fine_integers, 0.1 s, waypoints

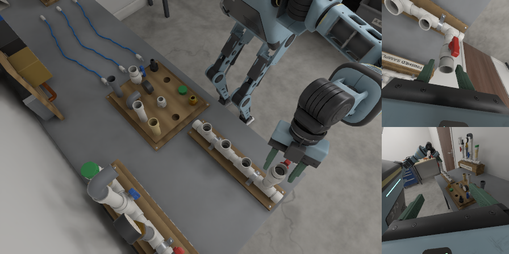R 392 -231 1148, 20 96 -18, 98 -21 0, 110. L 500 575 1052, 40 16 -90, -35 94 1, 52. Base. Camera 754 592 1637, -24 -38 -89, -79 61 -5
39218,-23081,114766,-15053,-12173,-12531,11000,50010,57509,105181,-4823,26552,1186,5212,0,0,0

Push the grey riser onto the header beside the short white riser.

39233,-23062,114730,-15054,-12169,-12527,11000,49904,57538,105170,-4866,26632,1072,5436,33,-13,4
